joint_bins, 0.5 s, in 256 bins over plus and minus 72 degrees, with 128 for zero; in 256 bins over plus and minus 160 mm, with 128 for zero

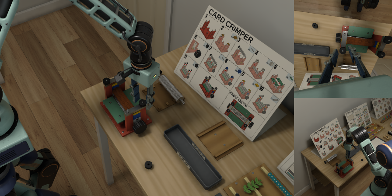R joints -15 33 -40 110 30 46 119, 474 -134 141, 2 0 -100, -34 94 -1, 41. Torso joints 376. Base. Camera 63 -766 1104, 35 51 -78, 83 -56 1

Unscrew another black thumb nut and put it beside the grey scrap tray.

128 128 128 128 128 129 128 4 128 128 128 128
